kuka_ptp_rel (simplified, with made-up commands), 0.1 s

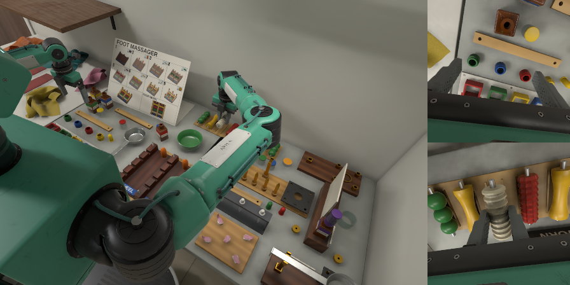R joints 89 18 -104 56 98 -77 45, 762 -156 60, 0 1 -100, -15 -99 -1, 30. L joints 61 71 -59 104 82 -95 30, 535 456 127, 0 0 -100, 0 -100 0, 110. Torso joints 605. Base. Camera -32 -397 780, 65 23 -73, 39 -92 6

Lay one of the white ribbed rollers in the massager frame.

R: PTP_REL {A1 1.45, A2 0.75, A3 0.63, A4 1.40, A5 0.27, A6 -1.46, A7 -0.40}
R: GRIP(0.0)
L: PTP_REL {A1 -0.02, A2 -0.04, A3 -0.16, A4 -0.03, A5 -0.07, A6 0.14, A7 0.02}
SET_torso({t1 1.3})
